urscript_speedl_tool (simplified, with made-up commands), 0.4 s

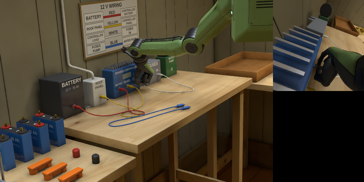R -13 502 1891, -31 95 2, 66 20 73, 1, tips 18 35 106, 21 56 108, 7 46 63, -11 44 56. Base. Camera 530, -2 27 96, 100 6 0

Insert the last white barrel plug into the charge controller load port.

speedl(in_tool([0.016, -0.007, 0.002, 0.04, -0.01, 0.02]), a=5)
rq_move(255)
set_thumb([0.004, 0.013, -0.009])
set_index([0.004, -0.010, -0.007])
set_middle([0.000, 0.000, 0.000])
set_ring([0.000, 0.000, 0.000])
set_base([0.000, 0.000, 0.000])
